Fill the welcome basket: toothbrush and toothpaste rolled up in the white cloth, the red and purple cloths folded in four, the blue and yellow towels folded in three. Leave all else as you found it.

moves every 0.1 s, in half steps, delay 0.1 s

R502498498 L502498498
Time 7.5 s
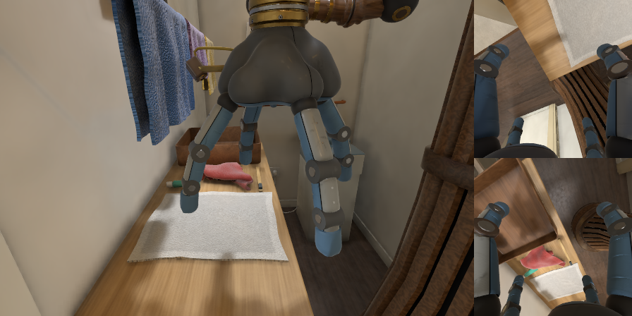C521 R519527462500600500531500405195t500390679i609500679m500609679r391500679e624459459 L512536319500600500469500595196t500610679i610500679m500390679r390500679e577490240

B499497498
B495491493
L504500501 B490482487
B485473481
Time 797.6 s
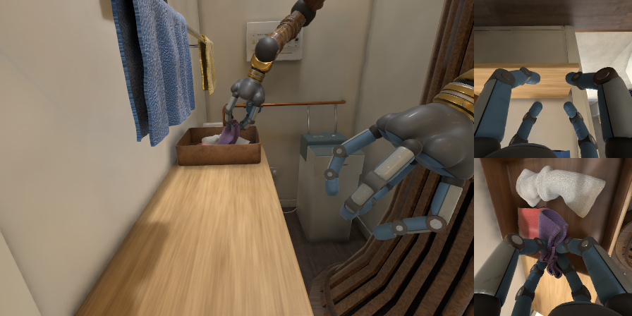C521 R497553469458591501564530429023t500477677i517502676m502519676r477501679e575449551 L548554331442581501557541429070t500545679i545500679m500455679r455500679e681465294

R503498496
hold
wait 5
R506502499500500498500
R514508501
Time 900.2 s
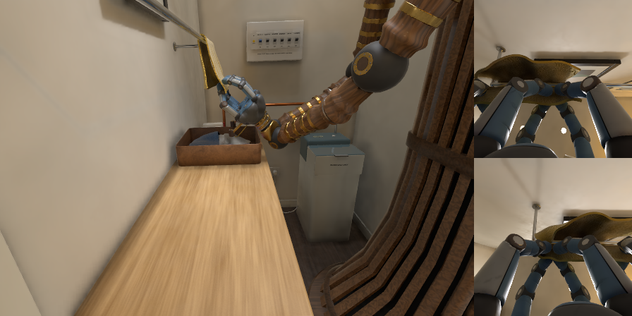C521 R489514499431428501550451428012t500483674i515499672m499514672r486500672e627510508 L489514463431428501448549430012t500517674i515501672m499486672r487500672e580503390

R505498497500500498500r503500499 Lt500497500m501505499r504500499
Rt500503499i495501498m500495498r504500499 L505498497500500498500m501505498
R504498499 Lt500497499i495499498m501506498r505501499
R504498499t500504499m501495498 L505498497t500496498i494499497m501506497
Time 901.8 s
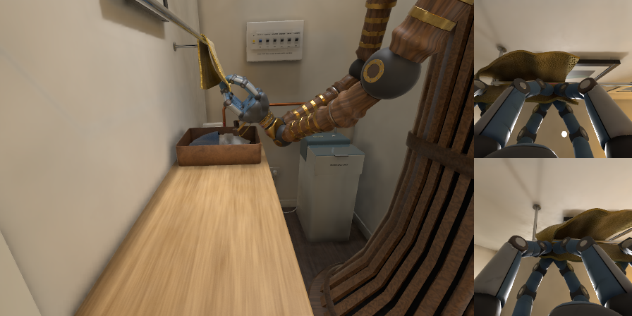C521 R491513499428430501548449428011t500484676i514499674m499514674r488501674e631509509 L491513463428431501450551430009t500515675i514501674m499487674r488498673e584506385

Lm501509495
Rt500507497i492501496
hold
hold
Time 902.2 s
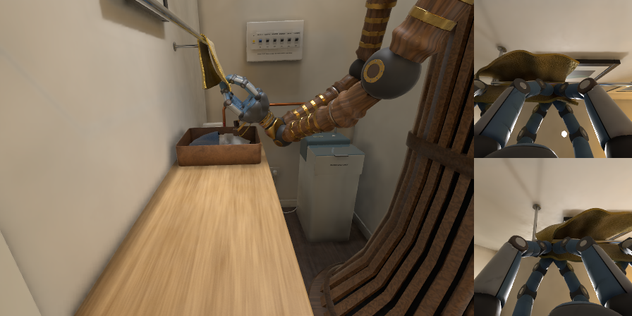C521 R491513499428430501548449428010t500484676i514499674m499514674r488501674e631509509 L491513463428431501450551430009t500515675i514502674m499487674r488498673e584506385

R506496499501500496500t500507496m501491496r507498496 L507496497501500496500
R511492498500500490500i492501496r508498496 L511492498500500492500
R515488499501498486500 L515490497501500486500
R519484498500498482500 L517486497500500482500
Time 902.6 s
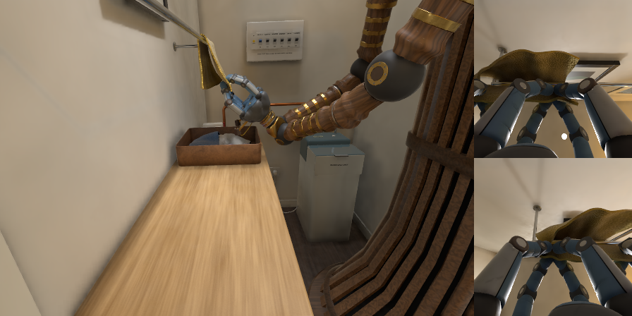C521 R492513499425434501545447429010t500484676i514499674m498513674r488501674e636507512 L491513463425434501453553430009t500515675i514502674m499487674r488498673e588509380

R519484498500500480500t500508496e553472531 L519484498500500480500
R519484498500500478500i491501495 L519482496500500478500
R518482500501500476500 L519482498499502475500
R518482500501500474500m502491495 L519482498499502475500
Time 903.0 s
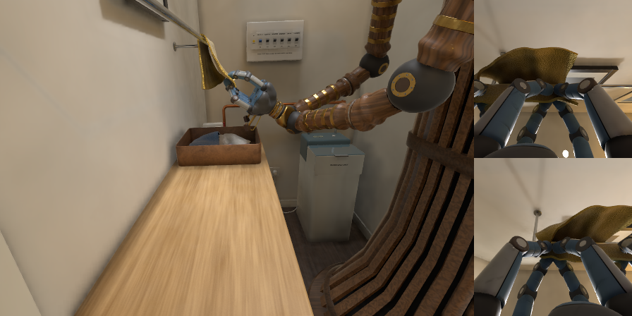C521 R495510499415448501536440429010t500484677i514499674m498513674r488501674e649501518 L495510463415448501462560430009t500515676i514502674m499487674r488498673e597514371

R519480498501498474500 L519482496501500476500
R519480498501498474500 L519480498501498474500
R518478500500500471500e560474496 L519478498500500471500
R518476500500500471500e563480482 L519476498500500471500
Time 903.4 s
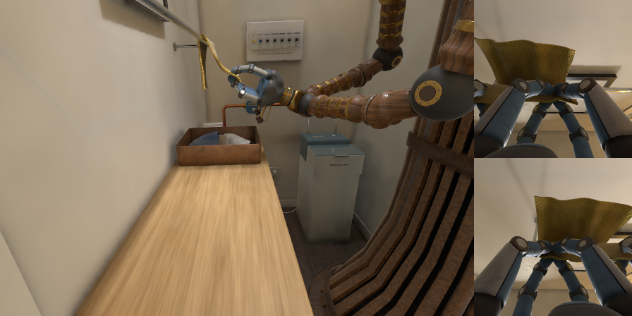C521 R499506499405469501521433429009t500484677i514498674m498513674r488501674e663495518 L498506463405469501477567429009t500516676i514502674m499487674r488499673e603516366

R517478497502500472500e559488463 L517478495502500472500r507501497
R513480496502500472500e553500441 L513480496502500472500
R508484500501500476500e538510434 L509486498500500478500m501508496
R506490499500500482500t500509495r508499496e524516433 L505490497499500484500i491497495r507502496
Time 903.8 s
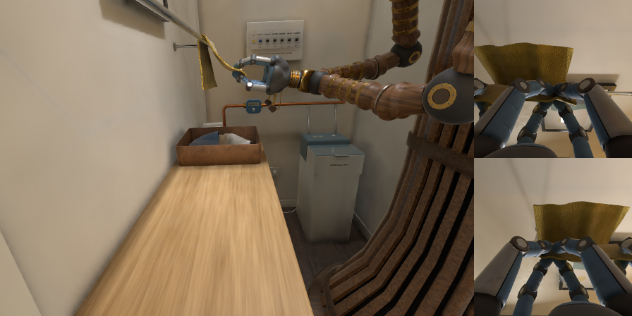C521 R501503499401488501508430429009t500483677i514498674m498512674r489501674e674495506 L501503463401487501490570430008t500516676i514503674m499488674r489498673e606517364

R505492497499500485500e514522421 L503492496499500485500
R503490496501500486500e506526407 L504492499501500486500
R503490496501498486500e497528402 L505492497501498484500
R504492501501500484500i490502495e488528406 L505492497499498484500m501508496
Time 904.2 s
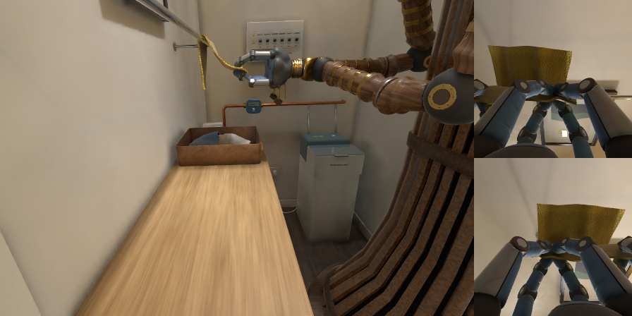C521 R502502499400499501500430429009t500483677i514498674m499512674r489501674e676501485 L501502463400499501498571429008t500516676i514503675m499488674r489499673e606516365

R502490498501500484500e484522427 L504490499499500484500
R502492498500500482500 L502490498502500482500
R504490501500500478500 L502490498500500480500
R504490501500500478500 L504492499500500480500
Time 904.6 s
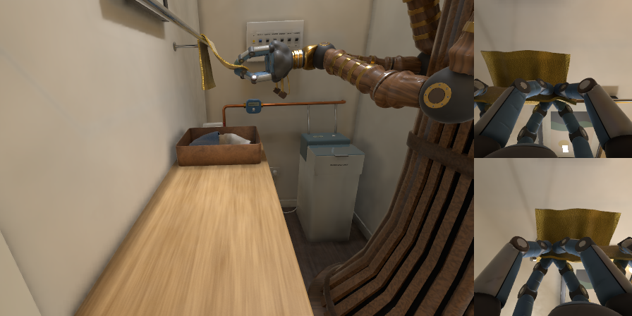C521 R502501499401513501490430429010t500483677i514498675m498512674r489501674e671505470 L502501463401513501508570429008t500516676i514503675m499488674r489499673e604516367

R502492498499500484500 L505494497502500482500
R502494498500500490500 L503494496500500488500
hold
hold
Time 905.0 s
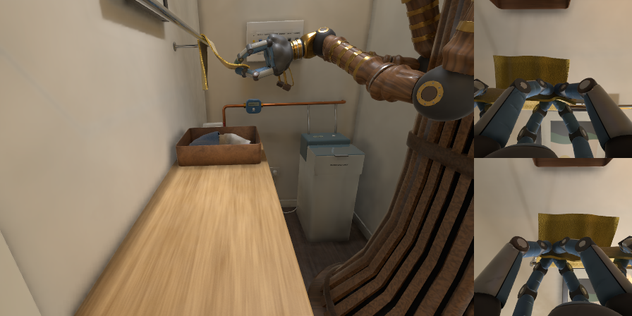C521 R502500499403524501482432429010t500483677i514498675m499512674r489501674e668507467 L502500463403524501516569429008t500516676i514503675m499488674r489499673e603515369

R502498498500500500500
hold
hold
hold
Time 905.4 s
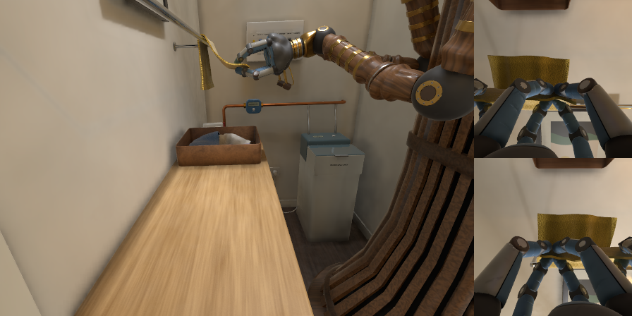C521 R502501499403524501482431429010t500483677i514498675m499512674r489501674e667507467 L502500463403524501516569429008t500516676i514503675m499488674r489499673e603515369

hold
hold
hold
hold
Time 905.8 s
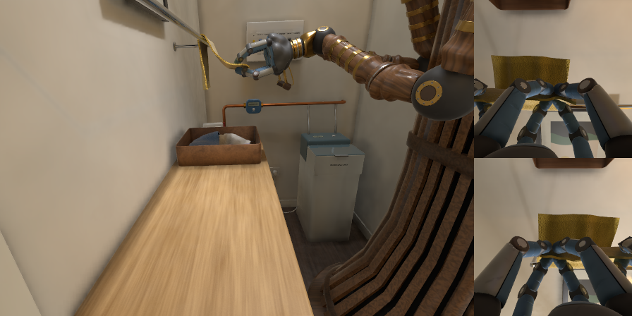C521 R502501499403524501482431429010t500483677i514498675m499512674r489501674e667507467 L502500463403524501516569429008t500516676i514503675m499488674r489499673e603515369

hold
hold
hold
hold
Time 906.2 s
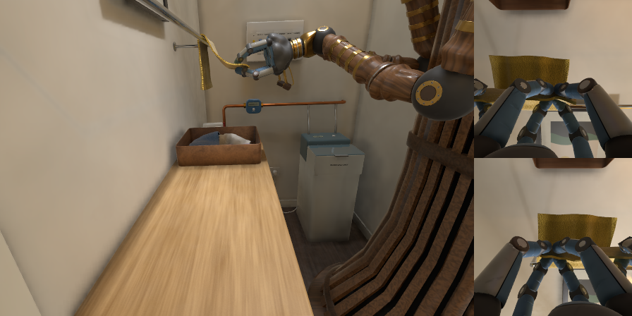C521 R502501499403524501482431429010t500483677i514498675m499512674r489501674e667507467 L502500463403524501516569429008t500516676i514503675m499488674r489499673e603515369

hold
hold
hold
hold
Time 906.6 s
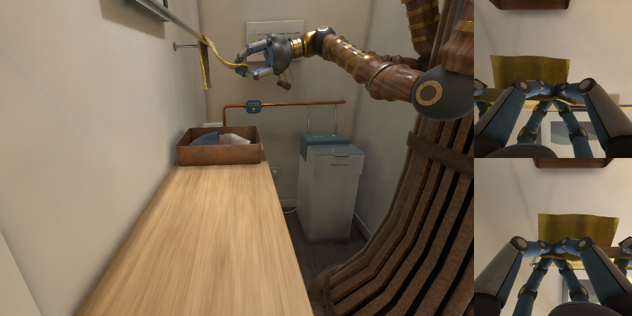C521 R502501499403524501482431429010t500483677i514498675m499512674r489501674e667507467 L502500463403524501516569429008t500516676i514503675m499488674r489499673e603515369

hold
hold
hold
hold
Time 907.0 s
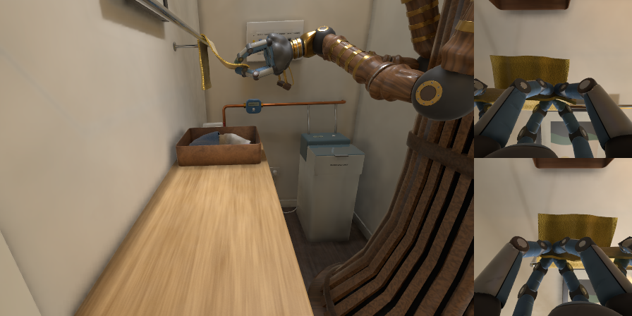C521 R502501499403524501482431429010t500483677i514498675m499512674r489501674e667507467 L502500463403524501516569429008t500516676i514503675m499488674r489499673e603515369

hold
hold
hold
hold
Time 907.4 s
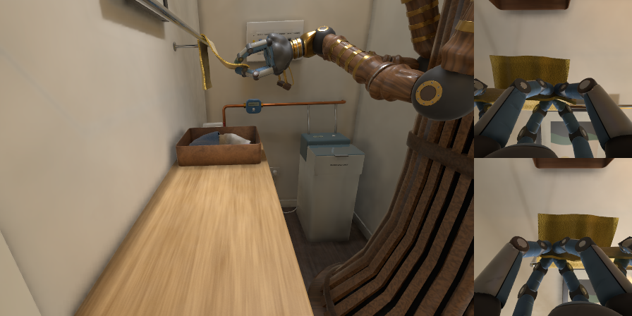C521 R502501499403524501482431429010t500483677i514498675m499512674r489501674e667507467 L502500463403524501516569429008t500516676i514503675m499488674r489499673e603515369

hold
hold
hold
hold
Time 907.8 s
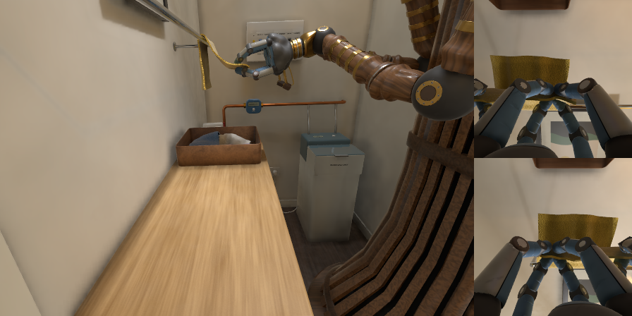C521 R502501499403524501482431429010t500483677i514498675m499512674r489501674e667507467 L502500463403524501516569429008t500516676i514503675m499488674r489499673e603515369

hold
hold
hold
hold
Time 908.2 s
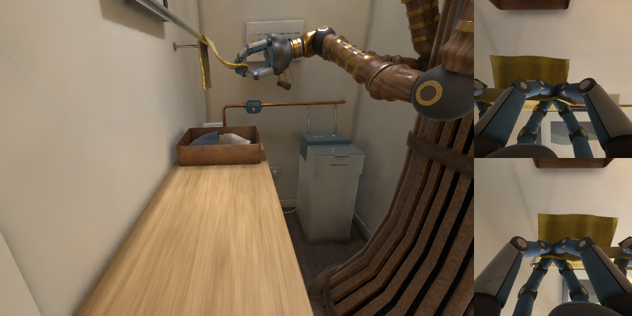C521 R502501499403524501482431429010t500483677i514498675m499512674r489501674e667507467 L502500463403524501516569429008t500516676i514503675m499488674r489499673e603515369

R501498484 L503498484
R502496468 L502498470
R503496456 L501498455
R502496449500500498500 L502498447
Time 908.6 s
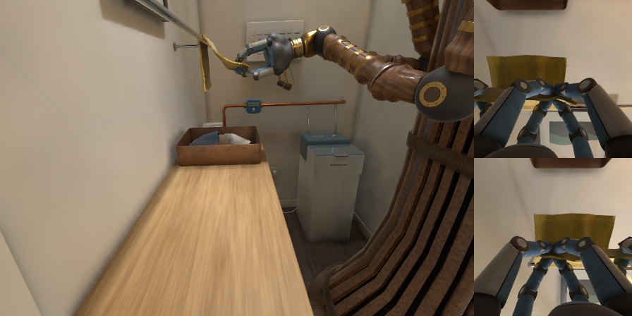C521 R502500495403524501482431429010t500483677i514498675m498512674r489501674e668507465 L502500459403524501516569429008t500516676i514503675m499488674r489499673e605517364

R499498443 L502496441500500500500
R501498437 L501498437
R501498433 L501498435
R502498431 L502498431500500500500
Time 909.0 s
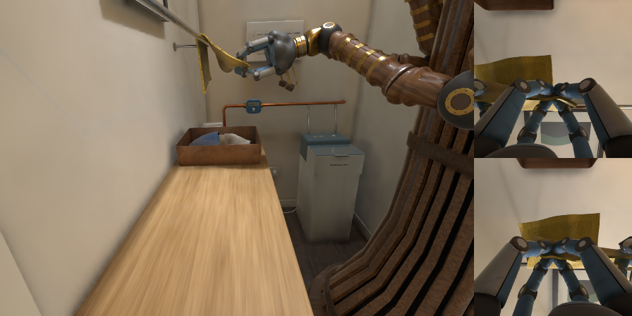C521 R502500482403525501482432429010t500483677i514498675m499512674r489501674e670506459 L501500446403525501516568429008t500516676i514503675m499488674r489499673e612518355

R500496431500500498500e505496485 L500498429
R500496431e505498497 L502498429500498500500
R501498433e505498497 L501498433500498500500
R503498435e504500499 L501498435
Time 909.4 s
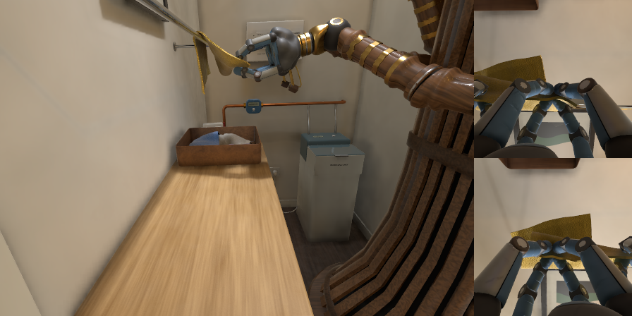C521 R501500467403526502481432429010t500483677i514498675m499512674r489501674e670505456 L501500431403525501517568429008t500516676i514503675m499488674r489499673e620519345

R503498435e501500506 L503498435e529498457
R503500435e498502512 L503500435500500498500
R503500433498500498500e493504513 L503500433
R504500431e489506512 L502500429500498500500
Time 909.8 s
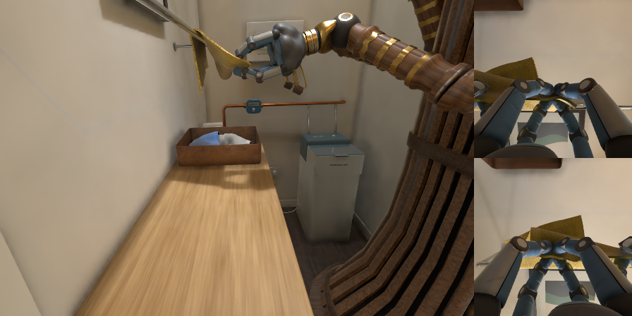C521 R501500453403526501481432429010t500483677i514498675m499512674r489501674e670505457 L501500417404526502517568429008t500516676i514503675m499488674r489499673e627518335

R502500429e489506506 L502500429
R502502429e485508505 L504500431
R503500433e482508507 L504500431
R504500438500498498500e480510508 L503502435
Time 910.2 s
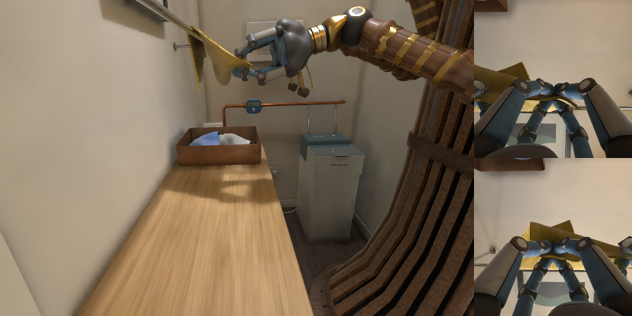C521 R501500437404527502480432430010t500483677i514498675m499512674r489501674e667507458 L501500401404526501518568429008t500516676i514503675m499488674r489499673e636515326

R503500444e477512512 L503500444
R504502452e478510506 L504500452498500498500
R502500462e483508505 L502500462
R501500474e485508505 L502500472
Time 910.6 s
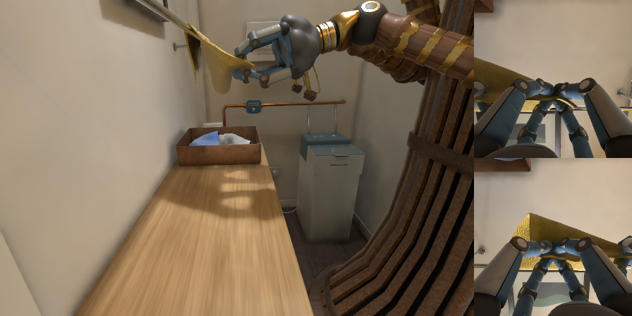C521 R502501425404528501480432429010t500483677i514498675m499512674r489501674e663509460 L501501389404527501518568429008t500516676i514503675m499488674r489499673e641513320

R503500486e491504506 L503500484
hold
hold
hold
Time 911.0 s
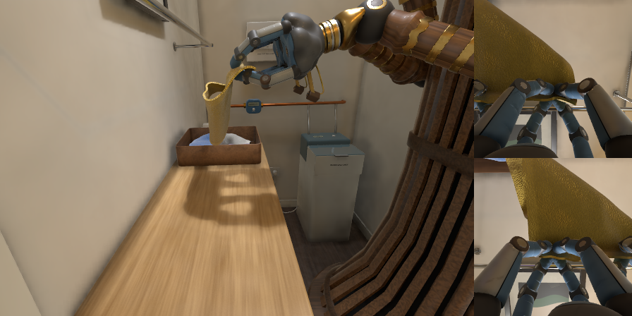C521 R502501422404528501480432429010t500483677i514498675m499512674r489501674e661510460 L501501386404527501519568429008t500516676i514503675m499488674r489499673e643512319

hold
hold
R502500502 L502500502
R501500504
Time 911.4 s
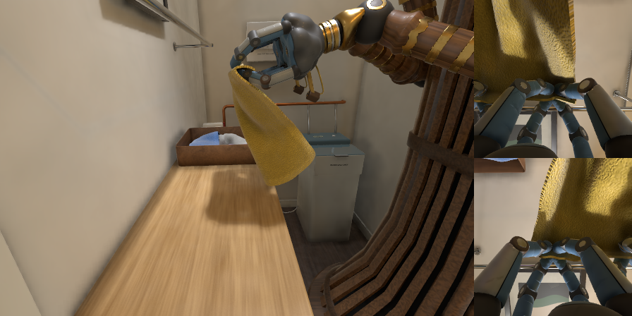C521 R502501422404528501480432429010t500483677i514498675m499512674r489501674e662510461 L501501386404527501519568429008t500516676i514503675m499488674r489499673e643512319

hold
hold
hold
hold
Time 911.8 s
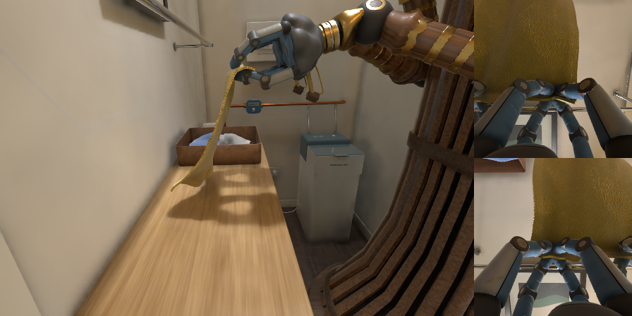C521 R501501422404528501480432429010t500483677i514498675m499512674r489501674e662510461 L501501386404527501519568429008t500516676i514503675m499488674r489499673e643512319

hold
hold
hold
hold
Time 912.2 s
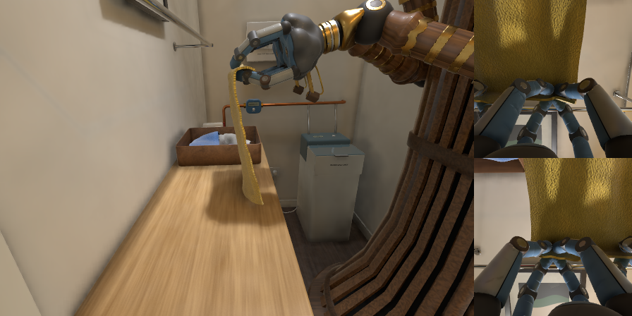C521 R501501422404528501480432429010t500483677i514498675m499512674r489501674e662510461 L501501386404527501519568429008t500516676i514503675m499488674r489499673e643512319

hold
hold
hold
hold
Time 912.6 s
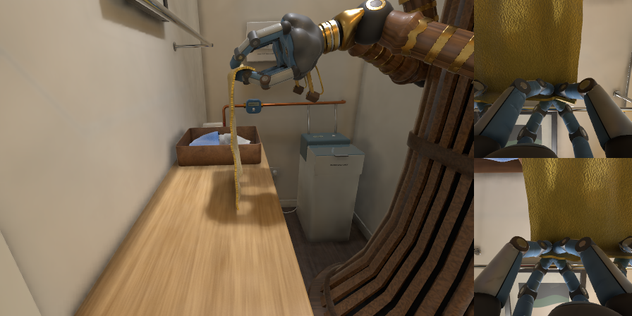C521 R501501422404528501480432429010t500483677i514498675m499512674r489501674e662510461 L501501386404527501519568429008t500516676i514503675m499488674r489499673e643512319

hold
hold
hold
hold
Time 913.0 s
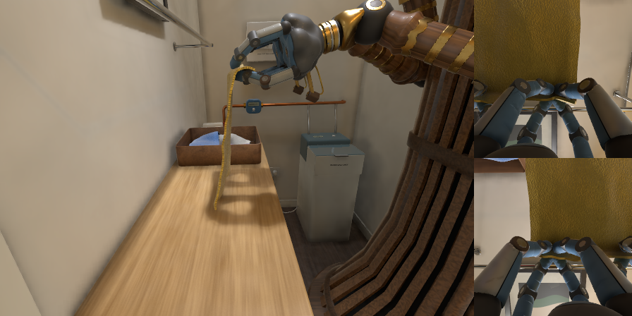C521 R501501422404528501480432429010t500483677i514498675m499512674r489501674e662510461 L501501386404527501519568429008t500516676i514503675m499488674r489499673e643512319

hold
hold
hold
hold
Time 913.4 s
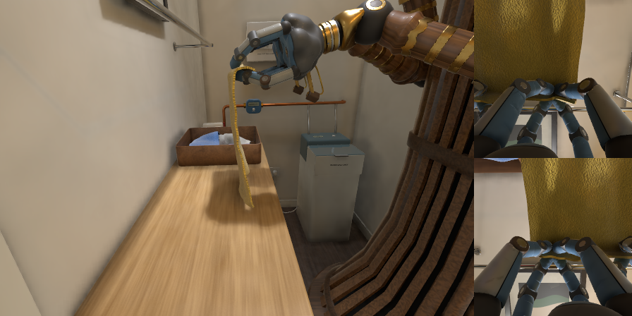C521 R501501422404528501480432429010t500483677i514498675m499512674r489501674e662510461 L501501386404527501519568429008t500516676i514503675m499488674r489499673e643512319

hold
hold
hold
hold
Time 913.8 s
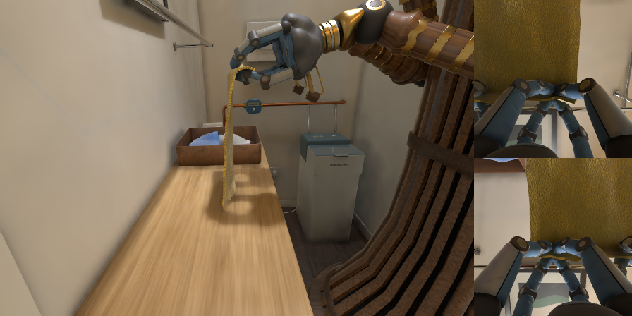C521 R501501422404528501480432429010t500483677i514498675m499512674r489501674e662510461 L501501386404527501519568429008t500516676i514503675m499488674r489499673e643512319

hold
hold
hold
hold
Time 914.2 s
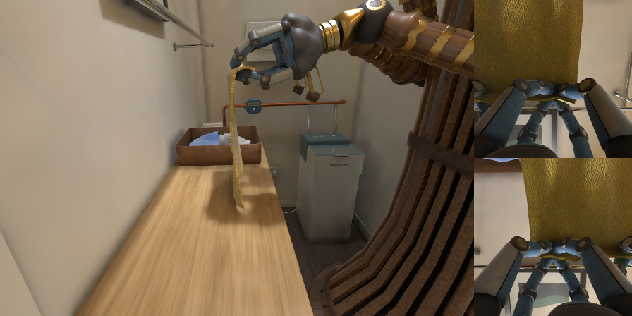C521 R501501422404528501480432429010t500483677i514498675m499512674r489501674e662510461 L501501386404527501519568429008t500516676i514503675m499488674r489499673e643512319

hold
hold
hold
hold
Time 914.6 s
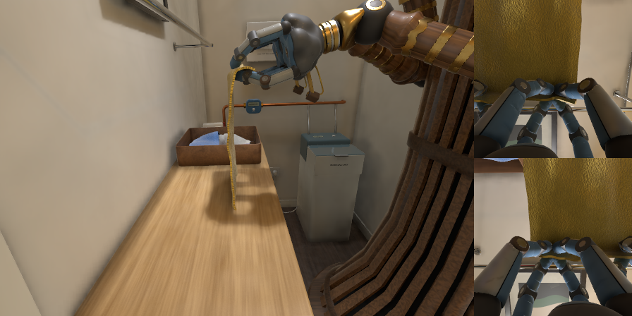C521 R501501422404528501480432429010t500483677i514498675m499512674r489501674e662510461 L501501386404527501519568429008t500516676i514503675m499488674r489499673e643512319

hold
hold
hold
hold
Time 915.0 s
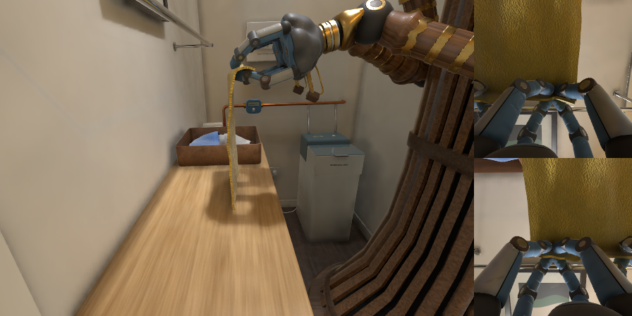C521 R501501422404528501480432429010t500483677i514498675m499512674r489501674e662510461 L501501386404527501519568429008t500516676i514503675m499488674r489499673e643512319

hold
hold
hold
hold
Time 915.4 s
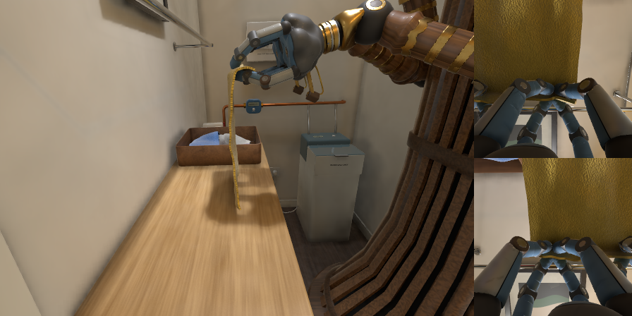C521 R501501422404528501480432429010t500483677i514498675m499512674r489501674e662510461 L501501386404527501519568429008t500516676i514503675m499488674r489499673e643512319

hold
hold
hold
hold
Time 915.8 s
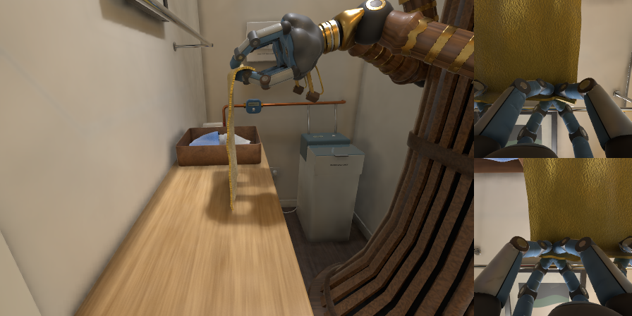C521 R501501422404528501480432429010t500483677i514498675m499512674r489501674e662510461 L501501386404527501519568429008t500516676i514503675m499488674r489499673e643512319

hold
hold
hold
hold
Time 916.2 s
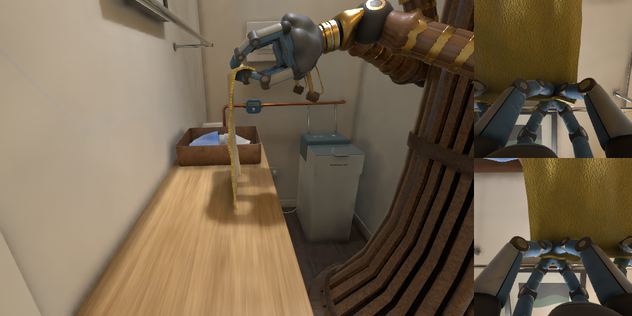C521 R501501422404528501480432429010t500483677i514498675m499512674r489501674e662510461 L501501386404527501519568429008t500516676i514503675m499488674r489499673e643512319

hold
hold
hold
hold
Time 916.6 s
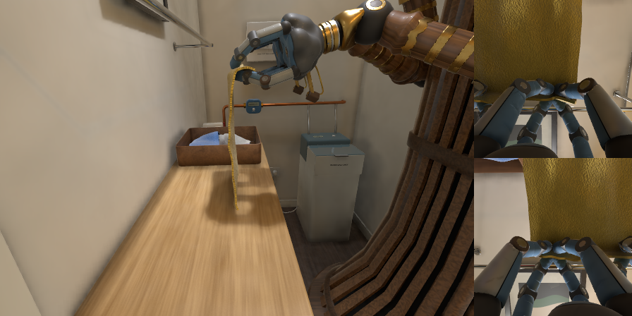C521 R501501422404528501480432429010t500483677i514498675m499512674r489501674e662510461 L501501386404527501519568429008t500516676i514503675m499488674r489499673e643512319

hold
hold
hold
hold
